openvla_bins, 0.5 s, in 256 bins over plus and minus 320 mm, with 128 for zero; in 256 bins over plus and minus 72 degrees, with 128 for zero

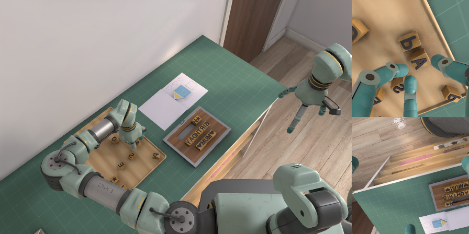R 415 -17 894, -1 54 84, -100 -2 0, 142, tips 0 -82 147, 71 41 147, -71 41 147. L -179 112 1113, -1 54 84, 71 -59 38, 26, tips 0 40 147, 11 -6 147, -10 -6 147. Base. Camera 1046, 1 -54 -84

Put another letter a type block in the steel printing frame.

128 128 128 128 128 128 255 128 128 128 128 128 128 128 128 128 128 131 134 128 128 128 47 128 128 128 128 128 128 128 128 128 128 128 128
